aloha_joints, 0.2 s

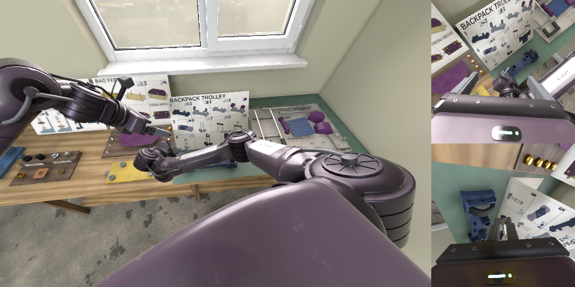R joints 51 9 -90 77 50 -116 119, 528 -77 123, 36 -60 -71, 89 -1 45, 13. L joints 78 29 -62 99 -79 -6 -93, 522 -25 340, 22 -52 -82, -92 -39 0, 110. Torso joints 760. Base. Head -30 54. Camera 120 -36 711, 50 -29 -81, -50 -87 0
[1.365, 0.514, -1.079, 1.732, -1.374, -0.111, -1.620, 1.00, 0.890, 0.165, -1.578, 1.351, 0.868, -2.018, 2.079, 0.12, 0.760, 0.000, 0.000, 0.000, -0.525, 0.944]

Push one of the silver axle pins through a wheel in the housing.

[1.366, 0.513, -1.079, 1.732, -1.375, -0.111, -1.619, 1.00, 0.857, 0.065, -1.512, 1.258, 0.956, -1.980, 2.178, 0.00, 0.760, 0.000, 0.000, 0.000, -0.523, 0.944]
